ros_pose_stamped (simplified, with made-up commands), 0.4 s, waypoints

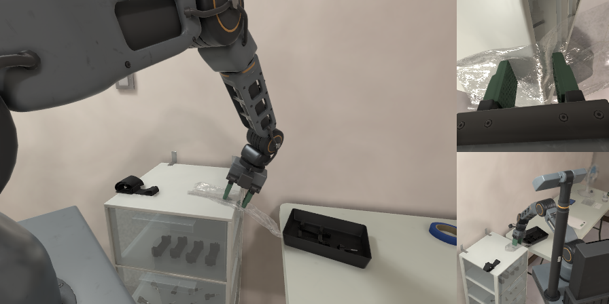R 545 184 126, -22 29 -93, 56 -75 -36, 46. Camera 124 -217 429, 67 69 -28, 72 -69 2
pose: {position: {x: 0.5445, y: 0.1839, z: 0.1261}, orientation: {x: -0.933, y: -0.309, z: 0.058, w: 0.174}}
gripper: {position: 0.0457}

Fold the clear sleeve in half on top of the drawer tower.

pose: {position: {x: 0.5446, y: 0.1841, z: 0.1192}, orientation: {x: -0.902, y: -0.299, z: 0.099, w: 0.296}}
